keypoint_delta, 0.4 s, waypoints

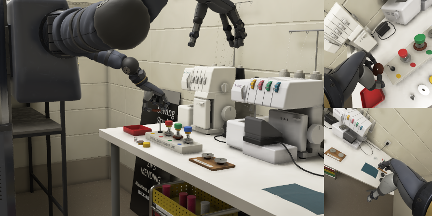R 124 -4 1038, 0 100 0, 91 0 42, 96, tips 15 -12 123, 21 106 124, 4 106 125, -13 107 122, -28 104 102. L -24 284 1753, 0 100 0, -94 0 -35, 20, tips 17 -23 106, 17 -71 108, 6 -45 63, -10 -43 55, -22 -42 51. Base. Camera 1134, 0 15 99, 100 -1 0

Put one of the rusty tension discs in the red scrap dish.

R500500500 L468500539521501497480501504t500493498i502509497m500500500r500501500l500500500 B500500500
